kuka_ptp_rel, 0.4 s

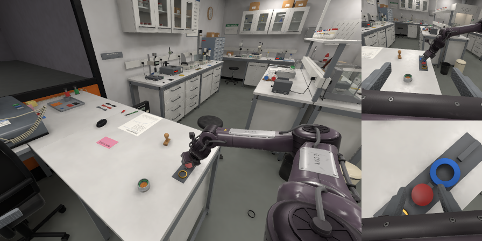R joints 78 83 -94 108 -50 -27 -53, 515 -438 38, 49 -18 -85, -35 -94 0, 57. L joints -5 59 9 131 -41 30 -116, 414 99 278, 25 -97 -7, -97 -25 2, 110. Torso joints 769. Base. Camera 124 -58 605, 66 -55 -51, -64 -77 0

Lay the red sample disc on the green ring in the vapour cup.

R: PTP_REL {A1 -1.40, A2 -0.60, A3 -0.80, A4 -0.79, A5 2.38, A6 -0.47, A7 -0.72}
